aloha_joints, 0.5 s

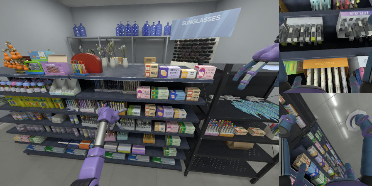R joints 1 131 71 -98 130 29, 433 -662 1404, 0 0 -100, 0 100 0, 195, tips 0 -110 179, 109 0 179, 0 109 179, -109 0 179. L joints 39 -13 68 17 -77 -36, 859 95 950, 66 -15 -73, -30 85 -44, 195, tips 0 131 163, 131 0 166, 0 -131 166, -131 0 166. Camera 111 -15 1562, 89 -15 -43, -16 -99 0
[0.681, -0.225, 1.191, 0.295, -1.344, -0.624, 1.00, 0.000, 0.131, 0.163, 0.131, 0.000, 0.166, 0.000, -0.131, 0.166, -0.131, 0.000, 0.166, 0.018, 2.281, 1.243, -1.709, 2.261, 0.501, 1.00, 0.000, -0.110, 0.179, 0.109, 0.000, 0.179, 0.000, 0.109, 0.179, -0.109, 0.000, 0.179]

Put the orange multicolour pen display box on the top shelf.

[0.818, -0.226, 0.954, 0.235, -1.210, -0.616, 1.00, 0.000, 0.130, 0.165, 0.131, 0.000, 0.165, 0.000, -0.131, 0.165, -0.131, 0.000, 0.165, 0.017, 2.281, 1.241, -1.708, 2.261, 0.501, 1.00, 0.000, -0.110, 0.179, 0.109, 0.000, 0.179, 0.000, 0.109, 0.179, -0.109, 0.000, 0.179]
